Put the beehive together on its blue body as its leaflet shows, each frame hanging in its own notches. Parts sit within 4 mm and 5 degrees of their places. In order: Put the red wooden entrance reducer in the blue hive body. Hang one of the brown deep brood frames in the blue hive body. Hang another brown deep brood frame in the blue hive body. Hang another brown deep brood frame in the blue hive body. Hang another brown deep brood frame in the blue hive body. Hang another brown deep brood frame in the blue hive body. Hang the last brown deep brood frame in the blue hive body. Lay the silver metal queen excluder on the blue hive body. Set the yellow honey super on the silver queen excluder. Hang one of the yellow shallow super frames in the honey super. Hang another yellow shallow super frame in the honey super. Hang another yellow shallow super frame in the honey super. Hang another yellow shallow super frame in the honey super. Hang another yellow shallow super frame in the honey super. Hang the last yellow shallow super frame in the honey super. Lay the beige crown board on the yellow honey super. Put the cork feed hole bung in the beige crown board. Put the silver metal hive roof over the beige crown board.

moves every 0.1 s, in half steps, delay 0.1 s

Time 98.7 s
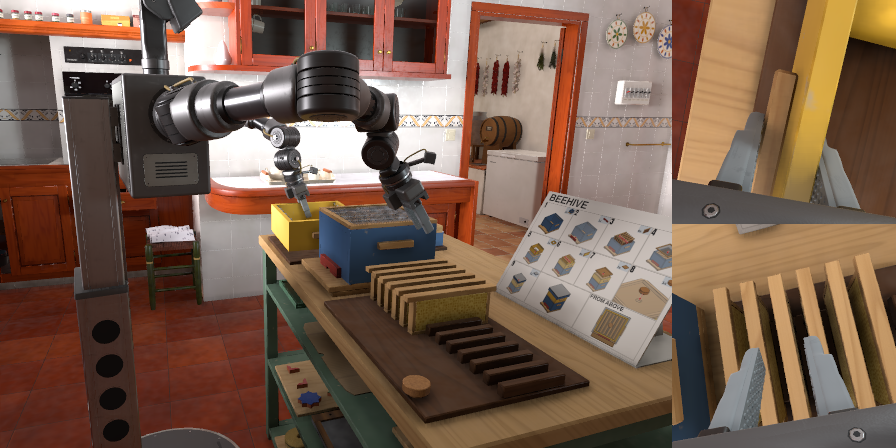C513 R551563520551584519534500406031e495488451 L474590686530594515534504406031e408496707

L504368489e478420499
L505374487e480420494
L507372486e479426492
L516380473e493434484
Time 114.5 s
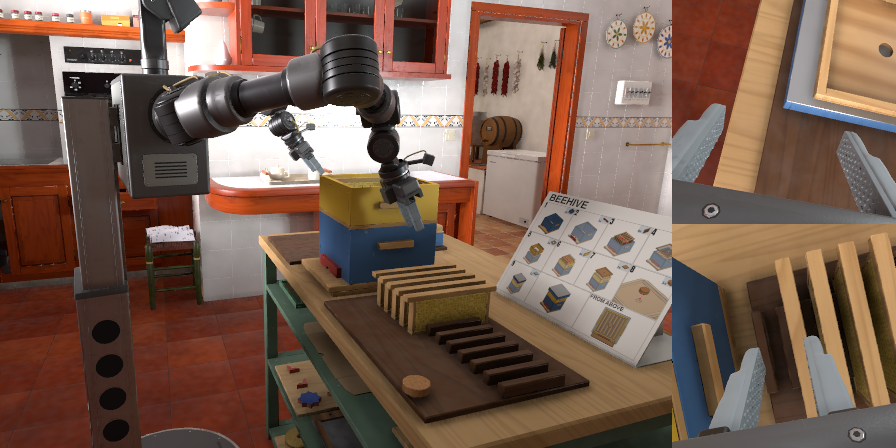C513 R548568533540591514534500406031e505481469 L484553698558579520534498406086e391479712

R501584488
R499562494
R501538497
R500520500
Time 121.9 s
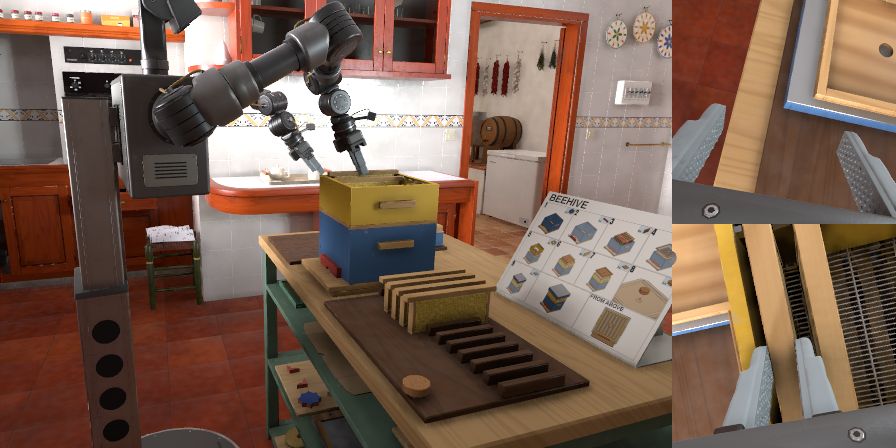C513 R520544608540591515535500406019e498456542 L484553698558579520534498406086e391479712

R499516498500500500504
R501506497
hold
hold
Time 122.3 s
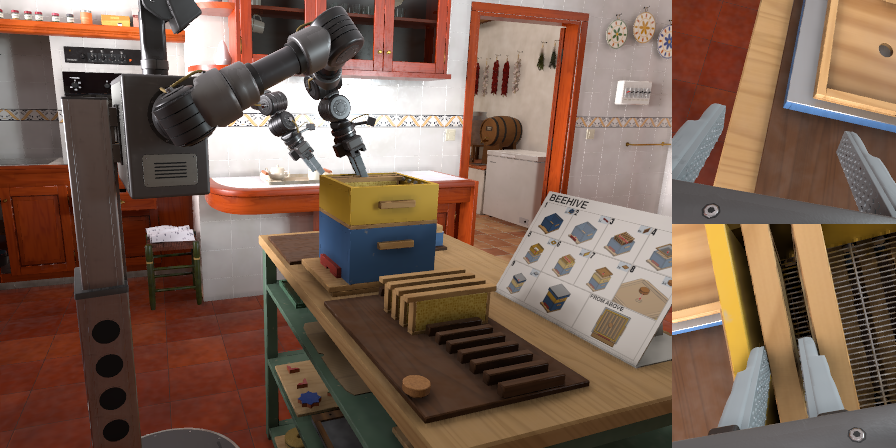C513 R520546608540591515535500406023e498457543 L483553698558579520534498406086e391479712

hold
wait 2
R501478497
R503458492500502500508
R515446460
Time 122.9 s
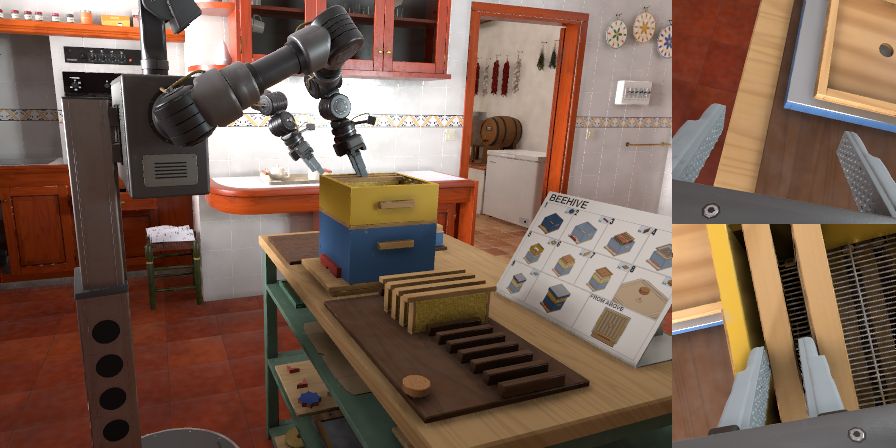C513 R520542607540591515534501406025e498455541 L484554698558579520534498406086e391479712

R526458425e506466425
R538472398
R544490387
R546500381
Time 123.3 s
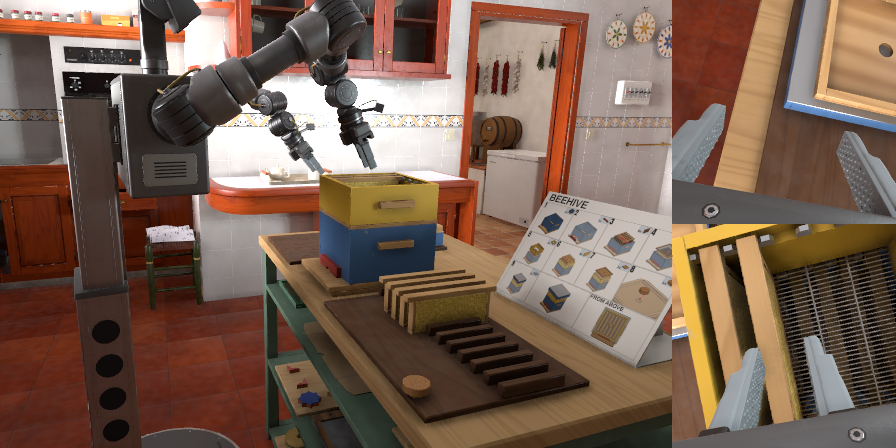C513 R526536590540591515534501406031e500450524 L483553698558579520534498406086e391479712

R546502381
R542500383e507508383
R543500385e500510386
R543500385
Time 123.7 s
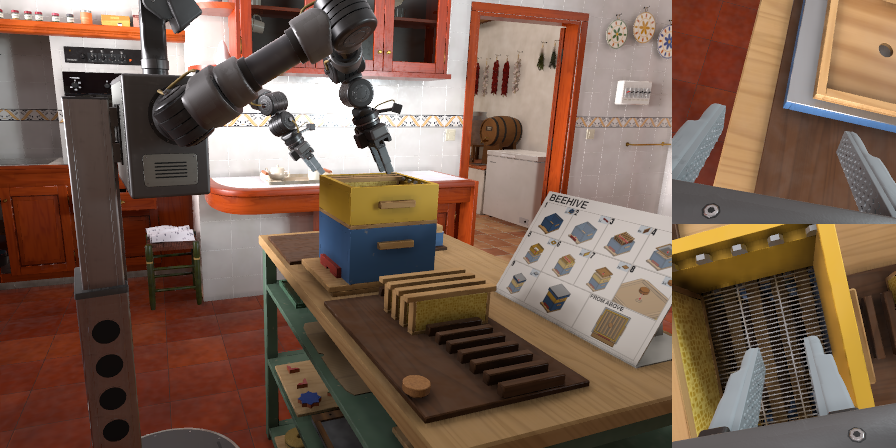C513 R534536570540591515534501406031e503452506 L484553698558579520534498406086e391479712

R543504385
R544516387
R541536390e498564396
R535560401
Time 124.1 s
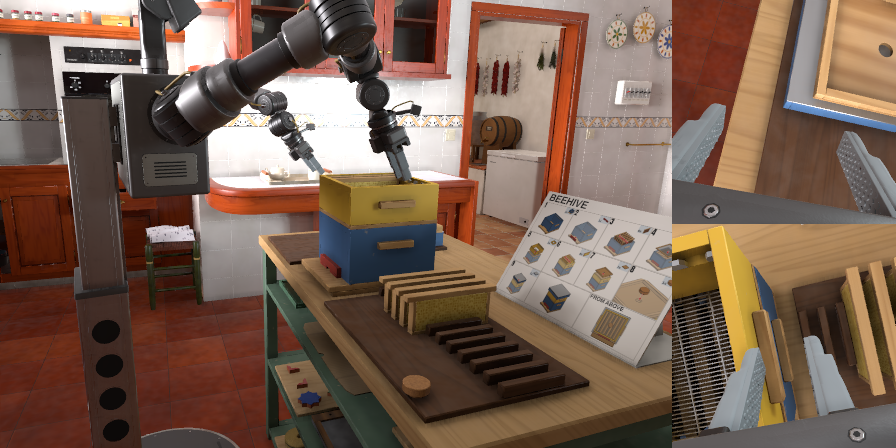C513 R543538548540591515534501406031e501457483 L484553698558579520534498406086e391479712

R530582415e503586422
R523598433e505586443
R520608445
R516610451499500498500
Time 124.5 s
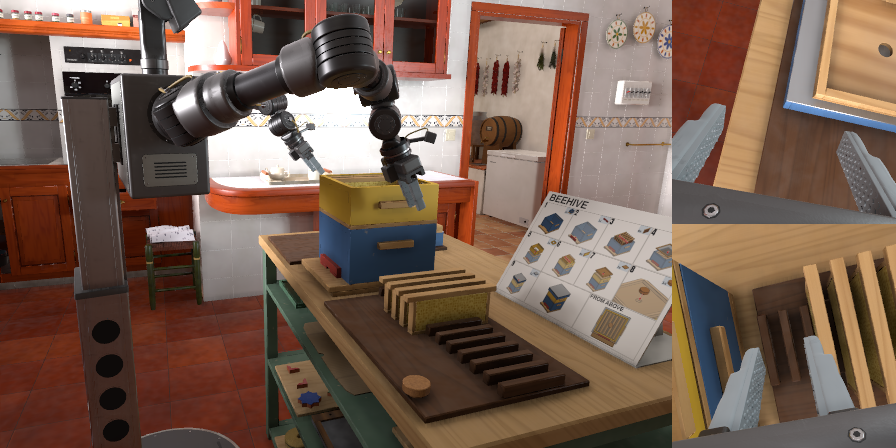C513 R549558531539591515534501406031e502477466 L484553698558579520534499406086e391479712

R515610454e498576466
R512604462e499574474
R509592472
R504568485
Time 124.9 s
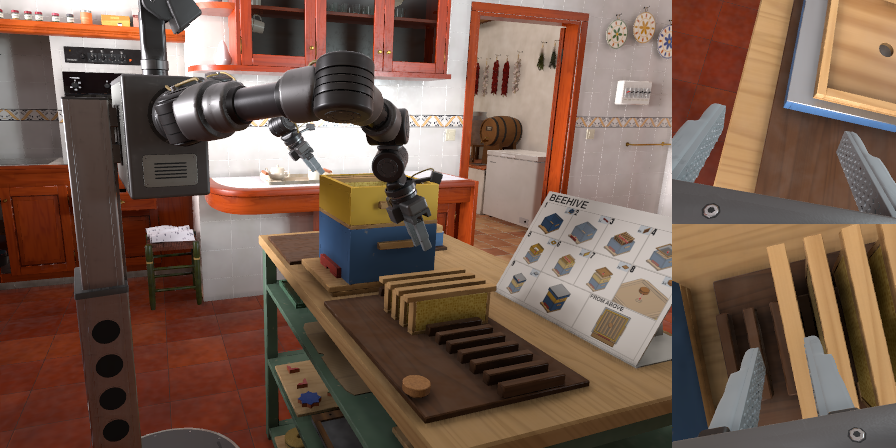C513 R551576523540591514534500406031e502488461 L484553698558579520534499406086e391479712

R500548496
R498522501
R499508503
hold
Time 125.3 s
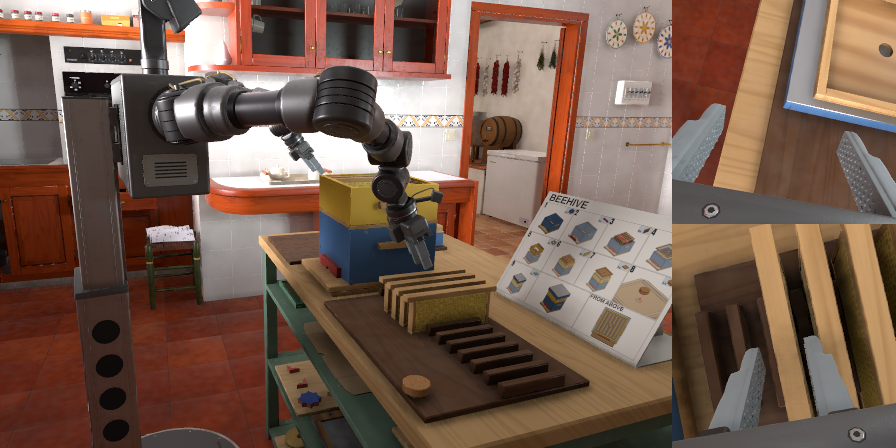C513 R551585522540590514534500406031e503494461 L484553698558579520534498406086e391479712

R500500500
hold
R500508500
R500522500
R500532500501500502500
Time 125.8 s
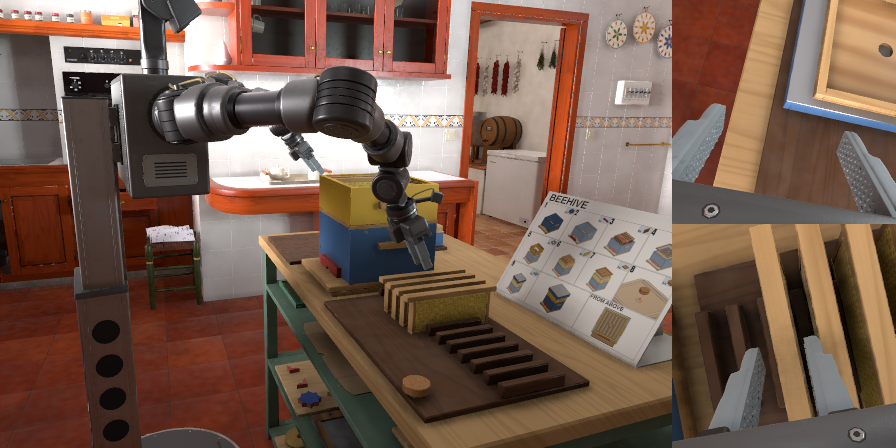C513 R551585522540590514534500406031e503494461 L484553698558579520534499406086e391479712

R500532500
R500524500
hold
hold
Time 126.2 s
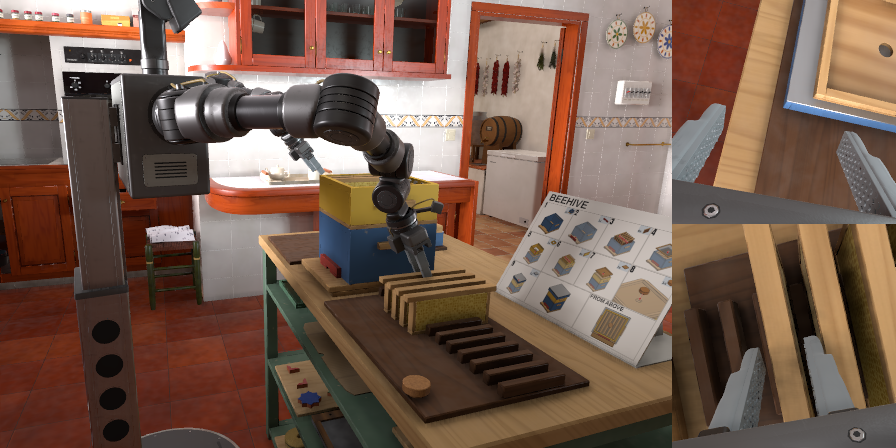C513 R551591522539591515534500406031e504497462 L484553698558579520534499406086e391479712

hold
R500498500500500500469
hold
hold
